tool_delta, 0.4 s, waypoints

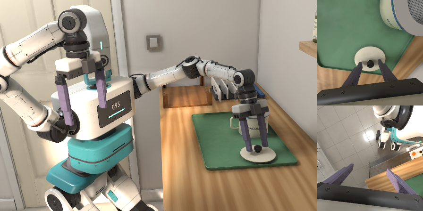R -232 353 898, 0 100 0, 54 0 84, 128. L 328 615 1108, 13 94 -32, 92 0 40, 61. Base. Camera 658, -2 36 93, 100 7 0

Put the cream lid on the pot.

R500500500 L501500502500500500439 B500500500
